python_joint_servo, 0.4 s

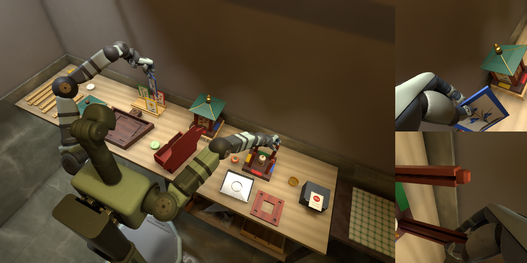R joints 113 15 -19 57 6 -5 -33, 676 -524 148, 4 -63 -78, 100 2 3, 7, tips 12 25 104, 13 52 106, 6 37 59, -8 34 53. L joints 149 26 40 69 37 -49 -42, 584 180 430, -6 -21 -98, -93 37 -3, 0, tips 12 -33 105, 14 -46 105, 6 -36 59, -8 -34 53. Torso joints 729. Base. Camera -171 -428 1204, 56 25 -79, 44 -90 3
right.servo_j([1.979, 0.262, -0.332, 0.999, 0.101, -0.093, -0.578])
right.gripper.move(0.007)
right.move_thumb(0.012, 0.025, 0.104)
right.move_index(0.013, 0.052, 0.106)
right.move_middle(0.006, 0.037, 0.059)
right.move_ring(-0.008, 0.034, 0.053)
left.servo_j([2.609, 0.449, 0.695, 1.209, 0.650, -0.860, -0.740])
left.gripper.move(0.000)
left.move_thumb(0.012, -0.033, 0.105)
left.move_index(0.014, -0.046, 0.105)
left.move_middle(0.006, -0.036, 0.059)
left.move_ring(-0.008, -0.034, 0.053)
torso.move(0.729)
base.move(0.000, 0.000, 0.000)

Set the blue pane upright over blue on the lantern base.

right.servo_j([1.971, 0.265, -0.330, 0.992, 0.100, -0.093, -0.577])
right.gripper.move(0.008)
right.move_thumb(0.012, 0.024, 0.104)
right.move_index(0.013, 0.053, 0.106)
right.move_middle(0.006, 0.037, 0.060)
left.servo_j([2.608, 0.448, 0.695, 1.207, 0.650, -0.861, -0.740])
left.move_thumb(0.012, -0.036, 0.104)
left.move_index(0.014, -0.044, 0.105)
left.move_middle(0.005, -0.036, 0.059)
left.move_ring(-0.009, -0.034, 0.054)
